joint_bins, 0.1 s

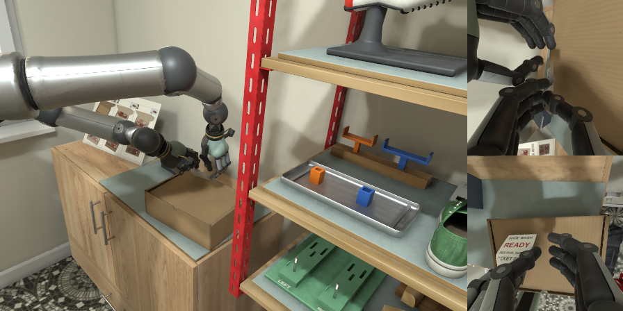R joints 98 31 -122 70 -51 16 -141, 689 -239 195, 17 16 -97, 11 -98 -14, 11, tips 0 -15 145, 23 13 147, 0 13 147, -23 13 147. L joints 53 -7 -80 72 -5 -81 86, 640 -176 208, 77 3 -63, -63 -3 -77, 0, tips 0 5 144, 23 -2 144, 0 -9 146, -23 -5 146. Torso joints 860. Base. Camera -59 -926 755, 70 56 -44, 65 -76 6

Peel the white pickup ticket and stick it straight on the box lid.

128 128 128 128 128 128 128 22 128 128 128 128 128 128 128 128 128 128 128 128 129 118 128 115 119 129 138 1 128 128 128 128 128 128 128 128 128 128 128 128 128 128 128 128
